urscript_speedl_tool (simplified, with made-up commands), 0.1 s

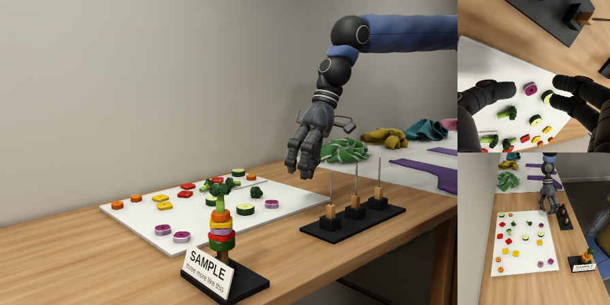R 157 266 925, -36 89 -28, -36 -41 -84, 47, tips 0 -35 158, 15 34 160, -15 34 160. Camera 349, -1 21 98, 100 4 0

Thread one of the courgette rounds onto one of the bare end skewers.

speedl(in_tool([-0.116, 0.063, 0.072, 0.43, 0.35, -1.02]), a=5)
rq_move(177)
set_thumb([0.000, 0.000, 0.000])
set_index([0.000, 0.000, 0.000])
set_middle([0.000, 0.000, 0.000])
